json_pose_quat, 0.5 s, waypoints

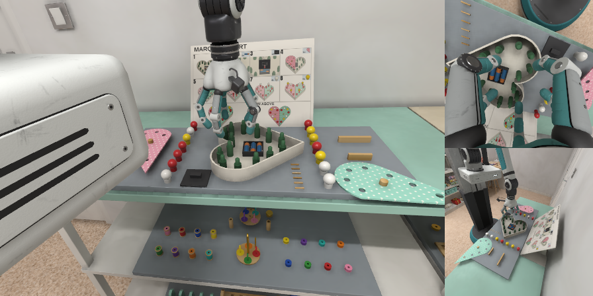R 520 5 935, 0 0 -100, 28 96 0, 93, tips 0 -60 146, 48 -15 146, 30 42 147, -30 42 147, -49 -16 146. Base. Camera 58 -228 1179, 75 42 -52, 45 -89 -8
{"arm": {"position": [0.520, 0.005, 0.935], "rotation": [0.001, -0.139, -0.990, 0.000], "gripper": 0.093, "thumb": [0.000, -0.060, 0.146], "index": [0.048, -0.015, 0.146], "middle": [0.030, 0.042, 0.147], "ring": [-0.030, 0.042, 0.147], "little": [-0.049, -0.016, 0.146]}, "base": [0.000, 0.000, 0.000]}

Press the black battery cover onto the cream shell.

{"arm": {"position": [0.495, 0.020, 0.937], "rotation": [0.001, -0.263, -0.965, 0.002], "gripper": 0.053, "thumb": [0.000, -0.041, 0.146], "index": [0.028, -0.009, 0.146], "middle": [0.017, 0.023, 0.147], "ring": [-0.017, 0.023, 0.147], "little": [-0.029, -0.009, 0.147]}}
